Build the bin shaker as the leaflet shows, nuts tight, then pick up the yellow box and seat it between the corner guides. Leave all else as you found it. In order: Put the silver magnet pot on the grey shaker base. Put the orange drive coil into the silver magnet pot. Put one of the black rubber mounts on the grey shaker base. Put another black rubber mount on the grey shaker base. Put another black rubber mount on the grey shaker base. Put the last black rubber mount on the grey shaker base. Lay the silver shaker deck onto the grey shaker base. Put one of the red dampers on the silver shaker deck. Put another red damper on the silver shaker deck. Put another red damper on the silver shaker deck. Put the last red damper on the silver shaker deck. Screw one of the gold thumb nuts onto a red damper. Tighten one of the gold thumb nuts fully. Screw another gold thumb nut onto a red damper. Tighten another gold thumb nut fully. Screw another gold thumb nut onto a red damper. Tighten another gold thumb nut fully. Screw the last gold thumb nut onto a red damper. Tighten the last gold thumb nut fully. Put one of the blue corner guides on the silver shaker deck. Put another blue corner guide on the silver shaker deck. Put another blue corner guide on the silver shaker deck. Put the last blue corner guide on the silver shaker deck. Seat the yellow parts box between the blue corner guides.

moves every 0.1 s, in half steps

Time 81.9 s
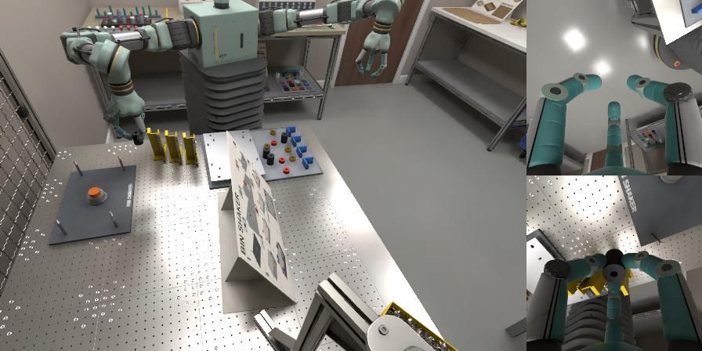C544 R404638434501600500423501564022t500481646i517509645m483509645e358591487 L608615527500600500402500479037t500527646i523487647m477487646e592578592

R380530427
R382538429
R389552434498498502500
R403564439
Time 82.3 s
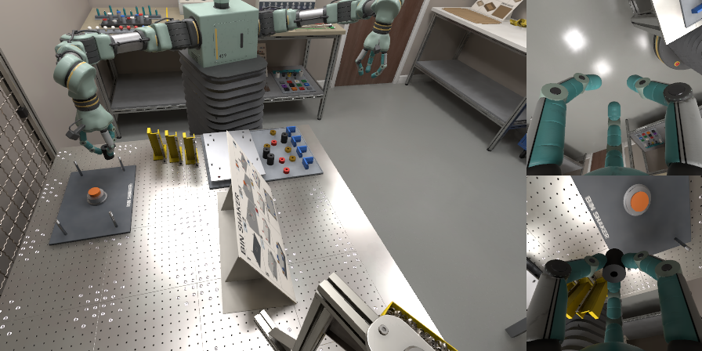C544 R384644422501600501423500564022t500481646i517509645m483509646e357593487 L608615527500600500402500479037t500527646i523487647m477487646e592578592

R428568457
R458562473
R482540491
hold
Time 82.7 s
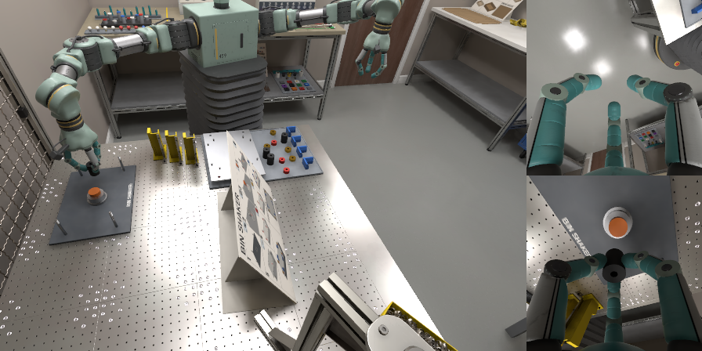C544 R374654416500600501423500564022t500481646i517509645m483509646e359596485 L608615527500600500402500479037t500527646i523487647m477487646e592578592

hold
hold
hold
R500496502
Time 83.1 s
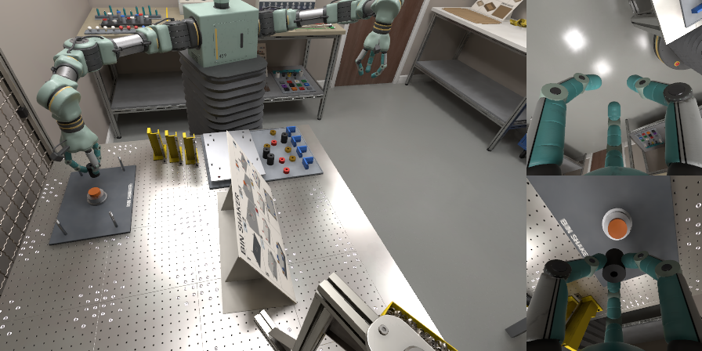C544 R374656416500600500423500564022t500481646i517509645m483509646e358596485 L608615527500600500402500479037t500527646i523487647m477487646e593578592

B498500495
B494501481
B488502463
B485503453
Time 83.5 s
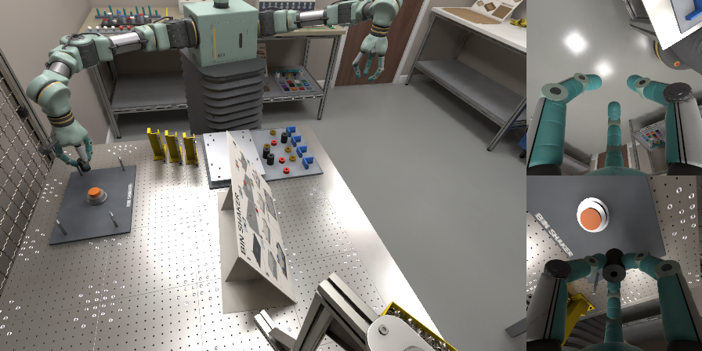C544 R364656422500600500426499568022t500481646i517509645m483509646e352596493 L604615520499600500401499484037t500527646i523487647m477487646e591578587

B485503456
B490502469
hold
hold
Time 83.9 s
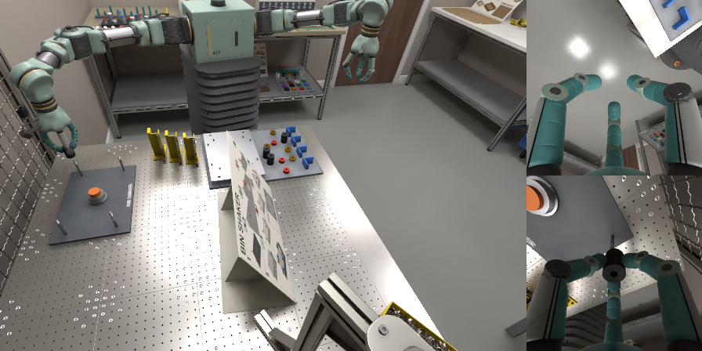C544 R346655437500600500433501574022t500481646i517509645m483509646e341596507 L594614513500600500400500493037t500527646i523487647m477487646e588578579

hold
hold
hold
hold
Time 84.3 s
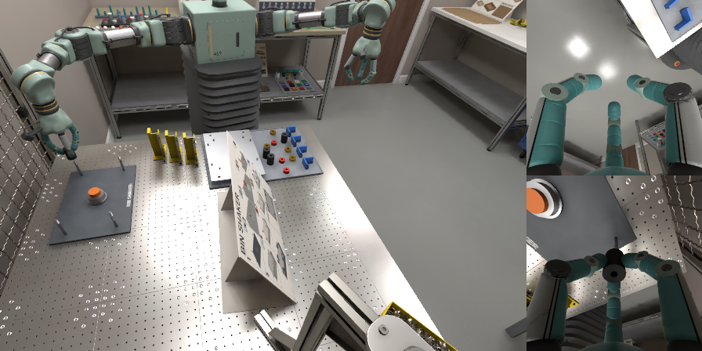C544 R347656436500600500433500574022t500481646i517509645m483509646e342596507 L594615512500600500400500493037t500527646i523487647m477487646e589578579

hold
hold
hold
R501510504500500498500
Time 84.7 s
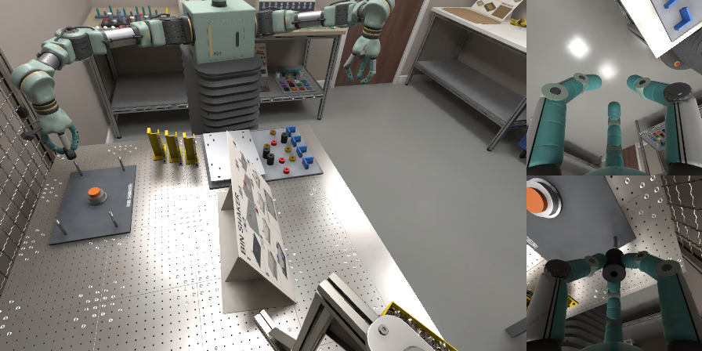C544 R347656436500600500433500574022t500481646i517509645m483509646e342596507 L594615512500600500400500493037t500527646i523487647m477487646e588578579

R499522506499500496500
R498530509 L499496506
R499528506
R501532504
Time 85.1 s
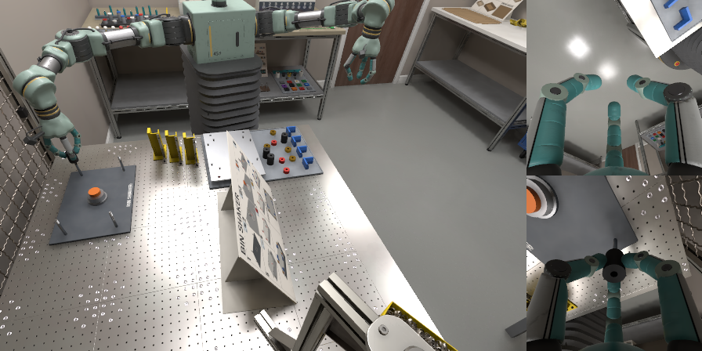C544 R346660436502600500433501574022t500481646i517509645m483509646e341598507 L594615512500600500400500493037t500527646i523487647m477487646e589578579

R502538502
R500548502
R500556502
R500560502
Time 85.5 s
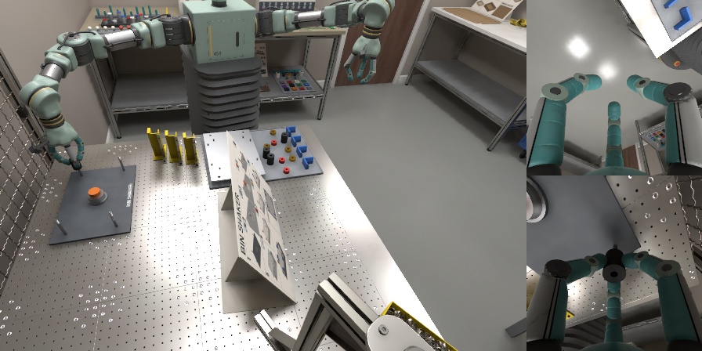C544 R346669436502600500433501574022t500481645i516509645m483509646e341601507 L594615512500600500400500493037t500527646i523487647m477487646e589578579

R500558502
R502546502
R502532502
hold
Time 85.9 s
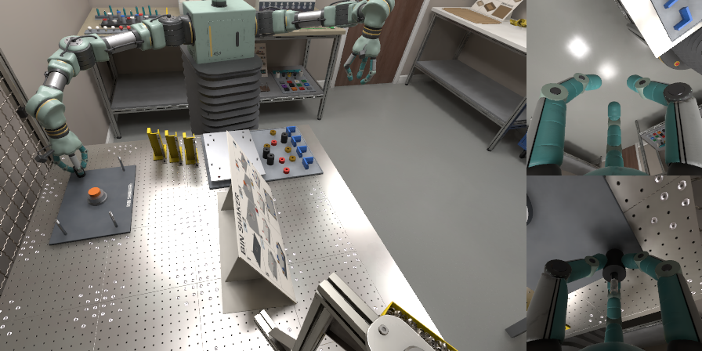C544 R346677436502600500433501574022t500481645i516510645m483509646e342604506 L594615512500600500400500493037t500527646i523487647m477487646e589578579

hold
R500500502m514491493
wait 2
R515498501t500514493i484490491m517489490
R526498499t500521488i475485484m526484482
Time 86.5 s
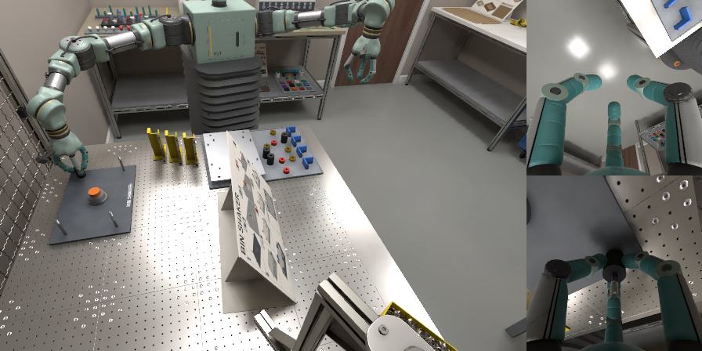C544 R347678436502600500433501574022t500482645i516510645m483509646e342604506 L594615512500600500400500493037t500527646i523487647m477487646e588578579

R538498497t500522487i473484482m528483480
R548496495i472483481
R558496495t500519489
R564496494t500517490i469481479m526481480
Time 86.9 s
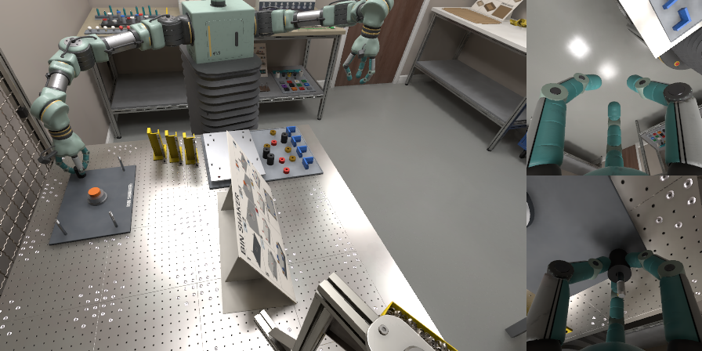C544 R348678436500600500434500575021t500488643i520514646m487514645e343604505 L593614512500600500400500493037t500527646i523487647m477487646e588578579

R572496492
R576496491t500512493i464477477
R576498493t500504498i459473475m517489487
R547496501t500506497i479491486m517487487
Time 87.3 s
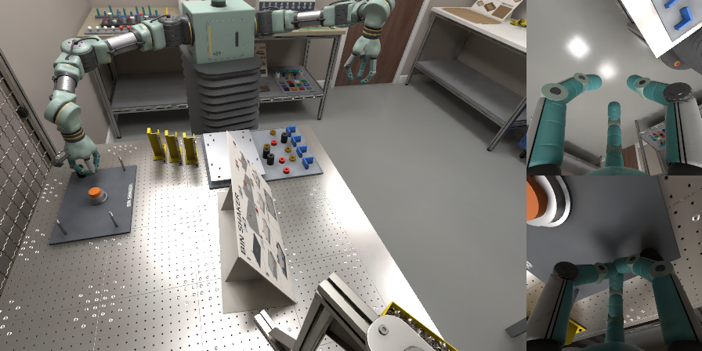C544 R360678433501600500432501574000t500497637i508502640m495506640e346604502 L595615512500600500400500493037t500527646i523487647m477487646e589578579

R535496501t500507497
R521496502t500489509i505506506m492502506
Rt500494505i497501500m500498501
Rt500491506i504505504m493503504
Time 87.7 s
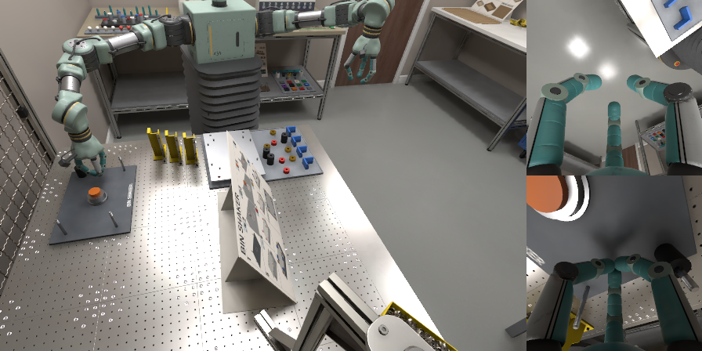C544 R364678434502600500433501574003t500490644i509504644m492505644e347604501 L594614512500600500400500493037t500527646i523487647m477487646e589578579

Rt500495503
R502496502
hold
Rm499500501
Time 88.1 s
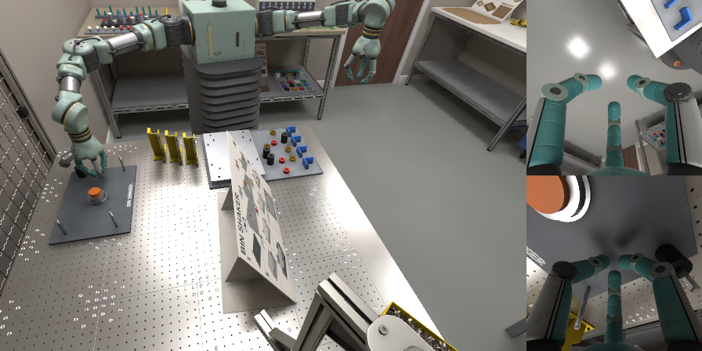C544 R365678433502600500433501574013t500485647i512507647m488507646e347604501 L594615512500600500400500493037t500527646i523487647m477487646e589578579

R499490504500504500500
R496472503500512500500
R491452504500526500500
R482436503500548500500
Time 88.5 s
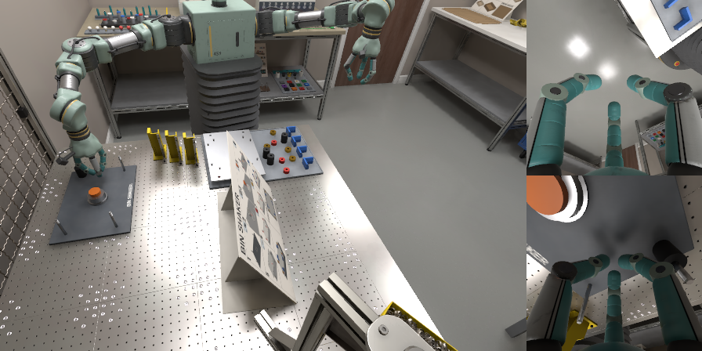C544 R364675433502600500437501578014t500485647i513507647m487507647e347603502 L594615512500600500400500493037t500527646i523487647m477487646e589578579

R472434503500566500500
R464440505500576500500
R460452504500580502500
R460462504500582502500
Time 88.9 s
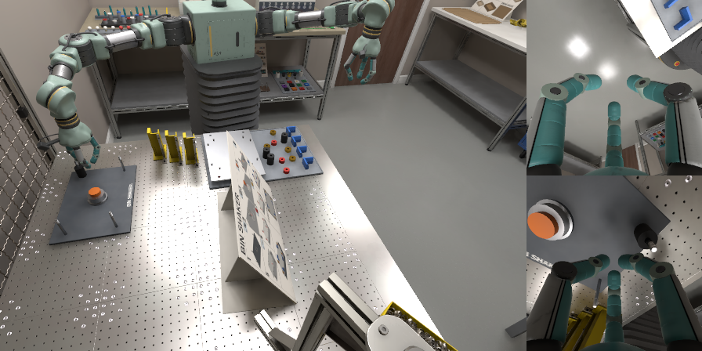C544 R359665434502600499473501596014t500485647i513507647m487507647e344600504 L594615512500600500400500493037t500527646i523487647m477487646e589578579

R460468504500584500500
R458474504500584500500
R458478504502584500500
R458484504502582502500
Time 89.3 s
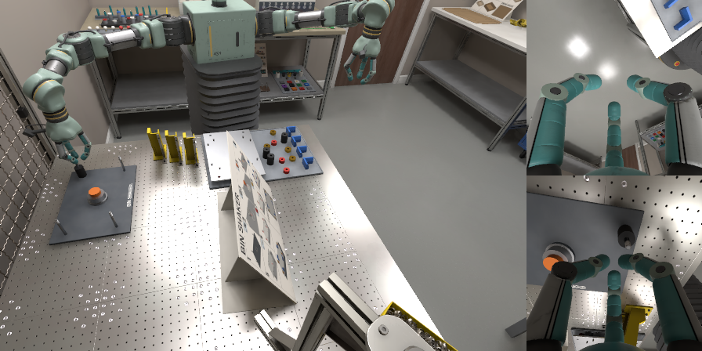C544 R352661434501600499520501598014t500485647i513507647m487507647e343600505 L594615512500600500400500493037t500527646i523487647m477487646e589578579

R458486504502582500500
R458492504500582502500
R458496504500582500500
R458500506500582500500
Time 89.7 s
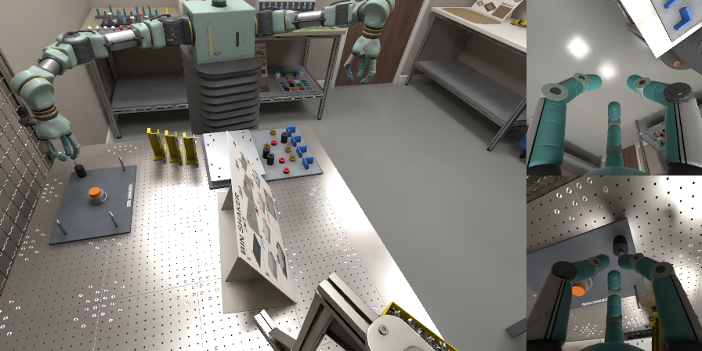C544 R345660434500600499563500578014t500485647i513507647m487507647e342600506 L594615512500600500400500493037t500527646i523487647m477487646e589578579

R458506506500584500500
R458512506500584500500
R458520504500582500500
R462532503502580500500
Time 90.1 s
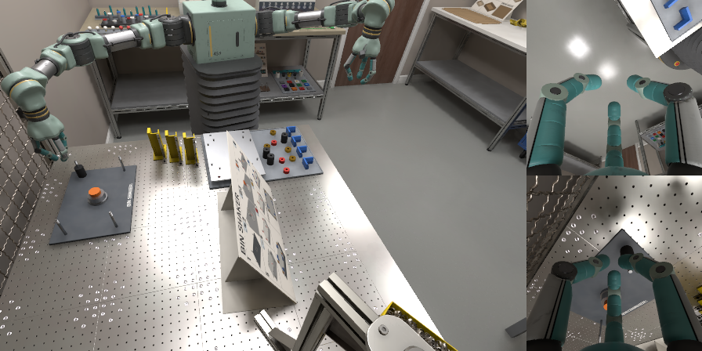C544 R338662435500600499589500545014t500485647i513507647m487507647e342601506 L594615512500600500400500493037t500527646i523487647m477487646e589578579

R466544503502574500500
R476550503500558500500
R486546503500540500500
R495528505
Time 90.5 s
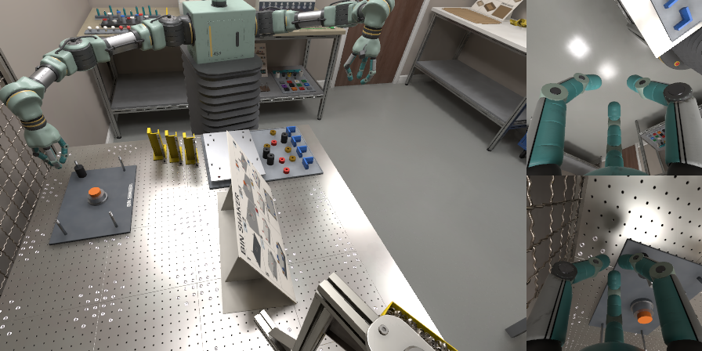C544 R333670435501600500600499504014t500485647i513507647m487507647e343605505 L594615512500600500400500493037t500527646i523487647m477487646e589578579

R499512504
hold
hold
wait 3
R505496505
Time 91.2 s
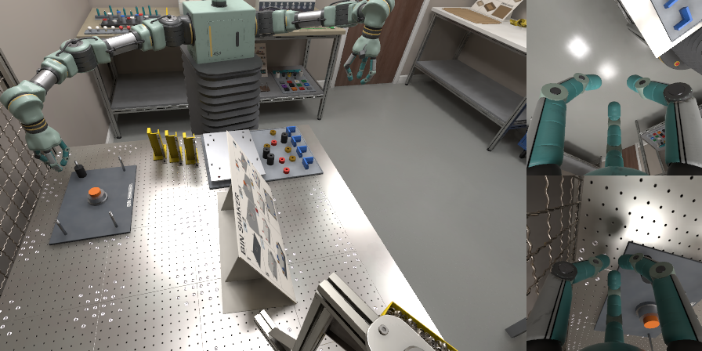C544 R332672435501600500600499501014t500485647i513507647m487507647e344605505 L594615512500600500400500493037t500527646i523487647m477487646e589578579

hold
R505494505
hold
hold
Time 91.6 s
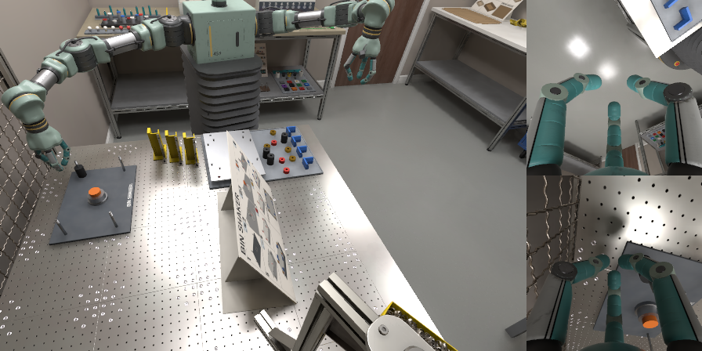C544 R333672435501600500600499501014t500485647i513507647m487507647e343605505 L594615512500600500400500493037t500527646i523487647m477487646e589578579

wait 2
Rt500505500i500501502m500500502
Rt500522497i499502504m499500504
Rt500539489i498503506m494503508
Rt500538486i504506507m498500506
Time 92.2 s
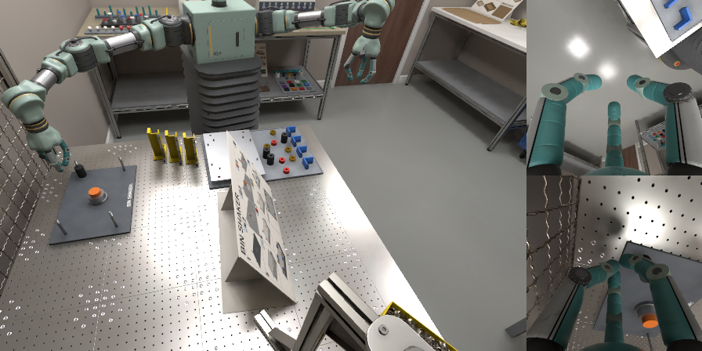C544 R333672435501600500600499501011t500506645i513510651m484509652e343605505 L594615512500600500400500493037t500527646i523487647m477487646e589578579

Rt500524488i498502503
Ri496499500m504498500
Rt500505496i497499500m503498500
Rt500498501i498498498m504498497
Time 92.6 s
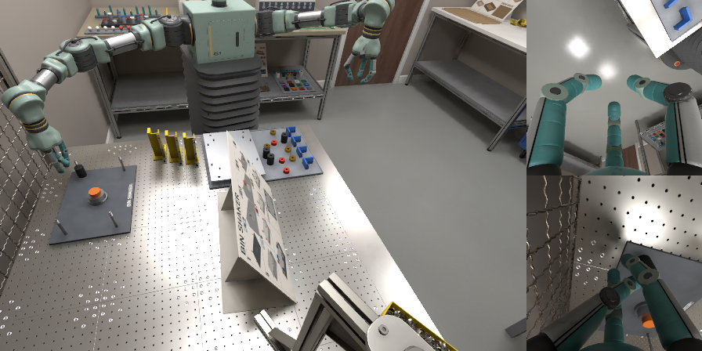C544 R333672435501600500600499501027t500530633i512512654m484508655e343605505 L594615512500600500400500493037t500527646i523487647m477487646e589578579

Rt500488507i498496487m505497485
Rt500474514i500496468m502500467
Rt500477511i507500460m497503460
Rt500481508i509504469m492505473
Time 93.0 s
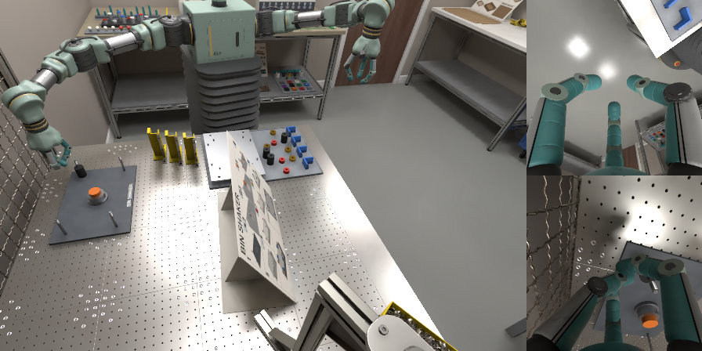C544 R333672435501600500600499501014t500518638i513505628m487504627e343605505 L594615512500600500400500493037t500527646i523487647m477487646e589578579

Rt500484507m497505484
Rt500491503i503503497m497503493
Ri501501498
R501500504t500498501i500500498m499501497
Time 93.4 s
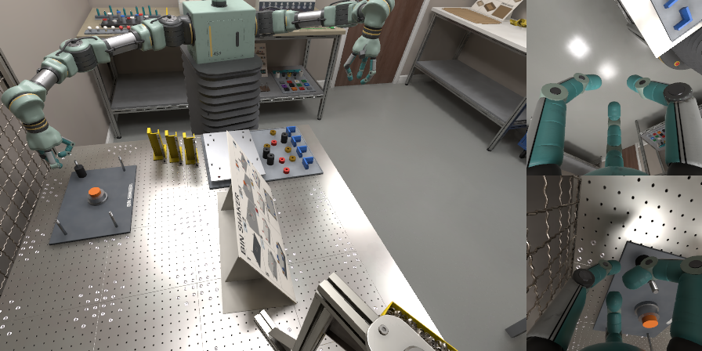C544 R333672435501600500600499501009t500501646i517510611m484509610e343605505 L594615512500600500400500493037t500527646i523487647m477487646e589578579

R500516502498500502500
R498536500i500500499
R498550500
R498556500
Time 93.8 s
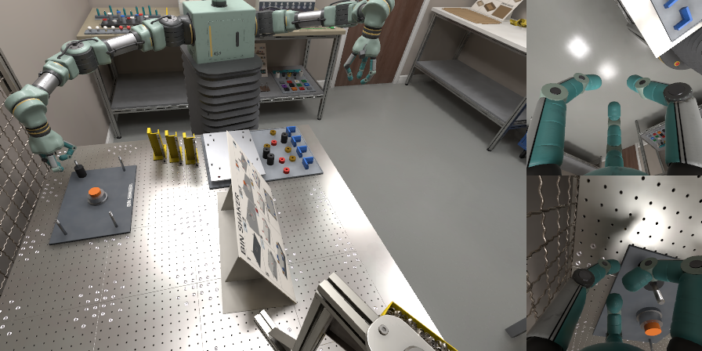C544 R333676435500600500600500501009t500500647i516509608m484510608e344607505 L594615512500600500400500493037t500527646i523487647m477487646e589578579

R500548502500502500500
R503536504
R505520503
R509508504
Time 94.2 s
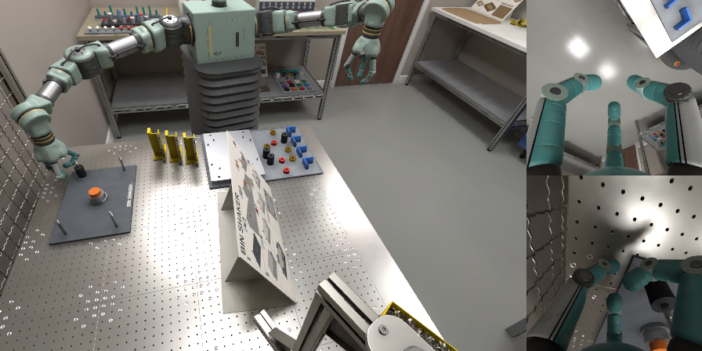C544 R332684435500600500600500500009t500500647i516510608m484510608e345611503 L594615512500600500400500493037t500527646i523487647m477487646e589578579

R515500501
R519498502
R523498502
R525498501
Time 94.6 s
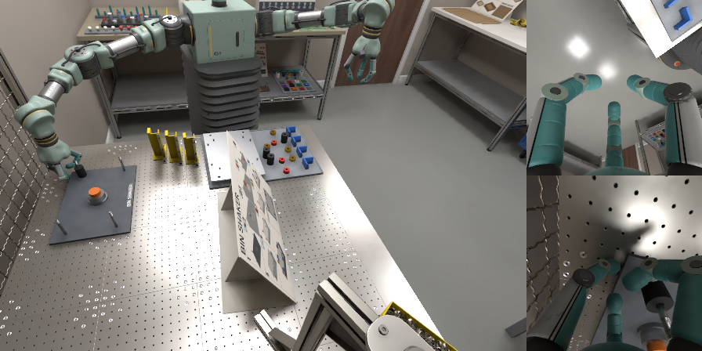C544 R335685435500600500600500500009t500500646i516510608m484510608e345611504 L594615512500600500400500493037t500527646i523487647m477487646e589578579

R525498501
R529498501
R531500500t500503499
R535502501
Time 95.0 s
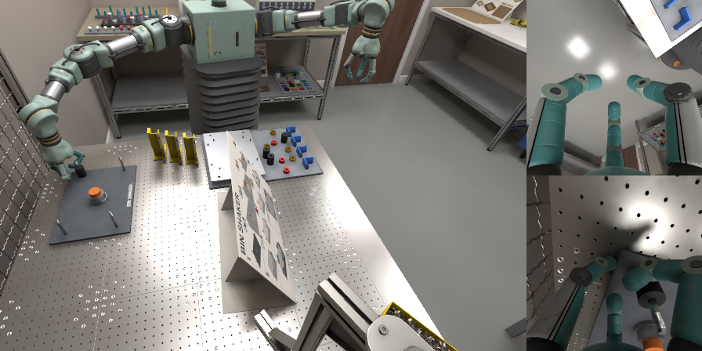C544 R337684435499600500600501499013t500494649i516510608m484510608e345610504 L594615512500600500400500493037t500527646i523487647m477487646e588578579

R537504501
R539504501
R535506499t500514494
R531508500t500517493
